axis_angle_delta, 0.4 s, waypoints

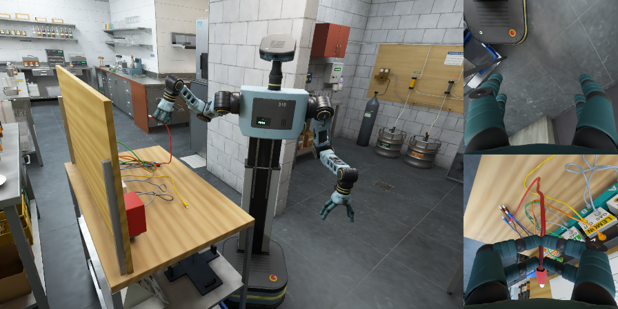R 77 -554 1166, 7 -35 -93, 99 -11 12, 0, tips 19 -6 108, 19 7 109, -19 9 109, -19 -9 109. L 273 341 834, 0 0 -100, 0 100 0, 112, tips 19 66 131, 19 -66 131, -19 -66 131, -19 66 131. Base. Camera 1288 -141 1540, -92 -3 -39, -6 100 5

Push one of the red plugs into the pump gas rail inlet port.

right position: -0.2 -0.1 0.0; thumb: 0.0 1.4 -1.3; index: 0.0 -2.1 -2.2; middle: 0.0 -2.2 -2.2; ring: 0.0 2.3 -2.3
left position: -0.1 0.0 0.1; rotation: 0.13 -0.99 0.07 0.1; thumb: 0.0 0.0 0.0; ring: 0.0 0.0 0.0
base: 2.3 2.0 0.0
